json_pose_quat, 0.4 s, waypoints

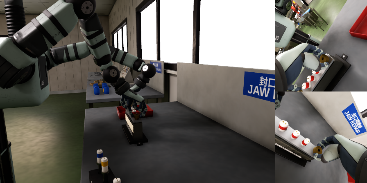R 495 -81 977, 0 1 -100, 98 -18 0, 22, tips 14 23 104, 20 57 105, 5 57 105, -9 36 47. L 495 82 974, -1 0 -100, 98 -19 -1, 21, tips 12 -22 104, 20 -57 105, 5 -55 105, -8 -36 47. Base. Camera 320 -897 1231, 21 96 -18, 97 -22 -3
{"right": {"position": [0.495, -0.081, 0.977], "rotation": [0.005, -0.767, -0.642, -0.006], "gripper": 0.022, "thumb": [0.014, 0.023, 0.104], "index": [0.020, 0.057, 0.105], "middle": [0.005, 0.057, 0.105], "ring": [-0.009, 0.036, 0.047]}, "left": {"position": [0.495, 0.082, 0.974], "rotation": [0.001, -0.771, -0.637, 0.005], "gripper": 0.021, "thumb": [0.012, -0.022, 0.104], "index": [0.020, -0.057, 0.105], "middle": [0.005, -0.055, 0.105], "ring": [-0.008, -0.036, 0.047]}, "base": [0.000, 0.000, 0.000]}

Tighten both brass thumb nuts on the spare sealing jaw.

{"right": {"position": [0.495, -0.081, 0.976], "rotation": [0.002, -0.889, -0.459, -0.006], "gripper": 0.008, "thumb": [0.015, 0.036, 0.100], "index": [0.019, 0.048, 0.102], "middle": [0.005, 0.050, 0.103], "ring": [-0.009, 0.037, 0.046]}, "left": {"rotation": [0.000, -0.888, -0.460, 0.004], "gripper": 0.007, "thumb": [0.015, -0.038, 0.100], "index": [0.019, -0.049, 0.103], "middle": [0.005, -0.047, 0.102]}}
